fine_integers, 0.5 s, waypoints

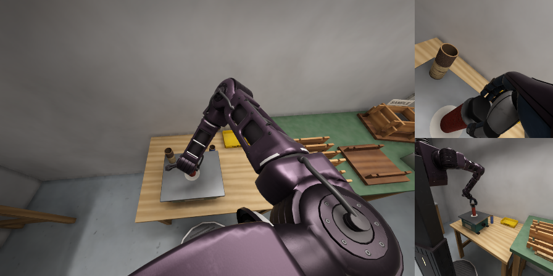R 441 -85 309, 0 0 -100, 92 -38 0, 49, tips 13 8 104, 18 70 106, 3 70 105, -11 71 103, -23 72 92. Base. Head -25 53. Camera 119 -32 928, 54 -25 -80, -42 -91 0
44109,-8481,30912,-26080,-17466,-32,4937,1277,827,10415,1775,7036,10560,314,7012,10502,-1056,7103,10264,-2312,7244,9185,0,0,0,-4338,9293

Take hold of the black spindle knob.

44086,-8592,30929,-26667,-16546,13,2137,1373,2649,10224,1739,5372,10388,312,5888,10465,-1056,5688,10246,-2317,5865,9198,4,11,0,-4330,9288
